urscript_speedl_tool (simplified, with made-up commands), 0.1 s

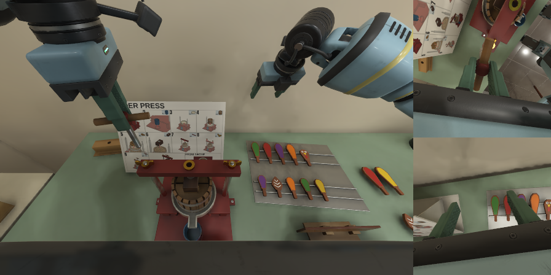R 210 260 444, -3 91 41, 100 0 7, 80. L -150 160 191, -1 100 0, 23 1 -97, 21. Base. Head 0 48. Camera 552, 0 74 67, 100 0 0

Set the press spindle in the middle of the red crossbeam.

right: speedl(in_tool([0.000, 0.000, 0.000, 0.00, 0.00, 0.00]), a=5)
right: rq_move(69)
left: speedl(in_tool([0.214, 0.082, 0.004, -0.01, 0.00, 0.75]), a=5)
left: rq_move(255)
set_base([0.000, 0.000, 0.00])
set_head([0.00, 0.00])
